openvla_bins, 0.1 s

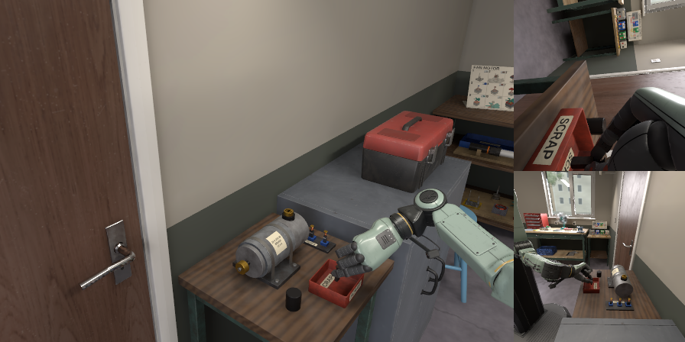R 204 240 953, -62 49 61, -59 22 -78, 0, tips 20 44 149, 21 70 151, 8 54 76, -14 51 68. Camera 673, 1 -91 -41

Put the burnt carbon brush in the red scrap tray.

128 132 130 128 128 128 0 127 127 128 128 128 128 128 128 128 128 128 128
